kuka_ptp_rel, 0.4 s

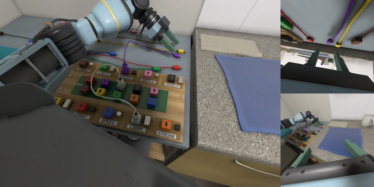R joints 95 111 -53 126 -30 42 -51, 413 -353 1101, 59 70 -40, 77 -64 1, 110. L joints 107 26 -68 48 121 -73 106, 689 135 916, 6 -80 -59, 100 7 1, 48. Torso joints 363. Base. Head 28 55. Camera 193 34 1253, 51 27 -82, 47 -88 0

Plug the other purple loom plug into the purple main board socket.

L: PTP_REL {A1 -1.13, A2 -1.02, A3 0.05, A4 -0.48, A5 -0.62, A6 1.73, A7 -0.02}
L: GRIP(32.8)
